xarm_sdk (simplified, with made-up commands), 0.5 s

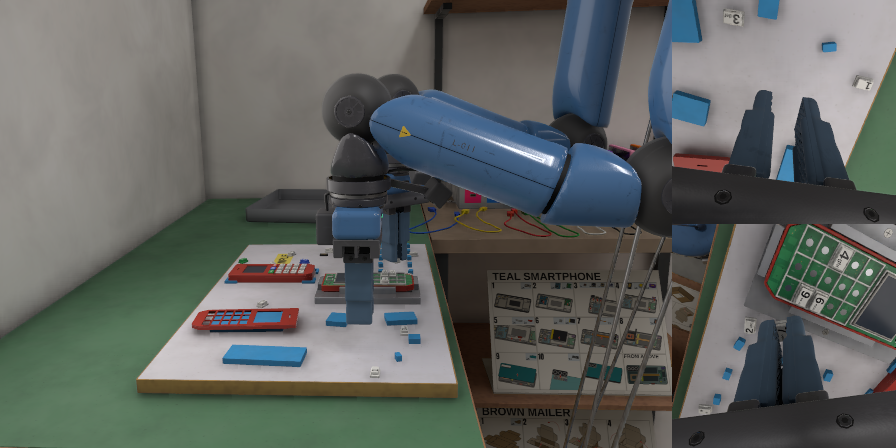R 398 -81 67, 0 0 -100, 81 59 -1, 7. L 433 161 67, 0 0 -100, 0 100 0, 20. Base. Camera 384 833 322, 11 -97 -22, -99 -10 -3
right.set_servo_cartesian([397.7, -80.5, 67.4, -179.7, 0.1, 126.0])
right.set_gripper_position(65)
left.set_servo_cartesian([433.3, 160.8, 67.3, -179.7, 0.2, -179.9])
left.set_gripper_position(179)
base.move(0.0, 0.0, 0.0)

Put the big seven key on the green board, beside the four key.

right.set_servo_cartesian([398.8, -23.8, 65.3, -180.1, 0.2, 93.1])
right.set_gripper_position(57)
left.set_servo_cartesian([422.8, 224.9, 50.8, -180.0, 0.0, -180.3])
